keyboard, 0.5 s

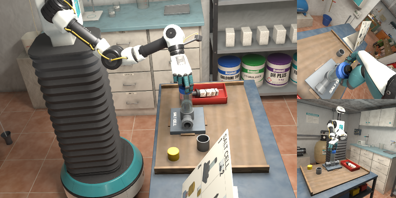R 82 750 1186, 0 100 0, 19 0 -98, 50, tips 15 14 124, 24 78 125, 6 79 125, -10 40 61, -21 40 55. Base. Camera 949, -6 56 83, 100 10 0

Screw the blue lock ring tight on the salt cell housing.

> d2 f1 e28 x17 thumb 3 2 -1 index 0 1 1 middle -1 0 0 ring 0 0 -3 little -1 1 -3
